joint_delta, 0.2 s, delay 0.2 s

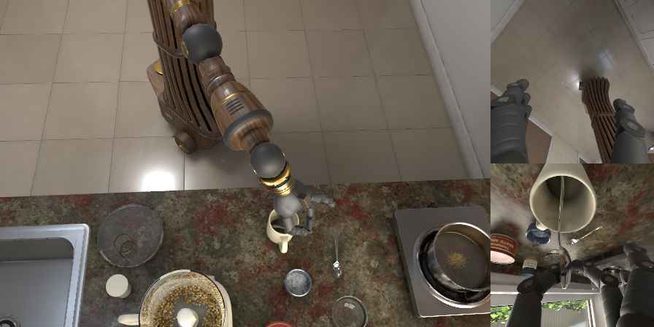R joints 75 22 17 -157 60 60, 857 -487 148, 60 5 -80, -8 100 0, 2, tips 0 -13 145, 23 83 142, 0 6 145, -23 83 142. L joints -9 142 120 -46 59 -69, 435 370 283, 0 0 -100, 0 -100 0, 126, tips 0 76 145, 23 -74 147, 0 -74 147, -23 -74 147. Torso joints 800. Camera 920 -840 1090, -27 36 -89, 75 66 4

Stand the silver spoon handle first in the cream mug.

R504500494499498499539t500479500i500512493m500525501r500512493
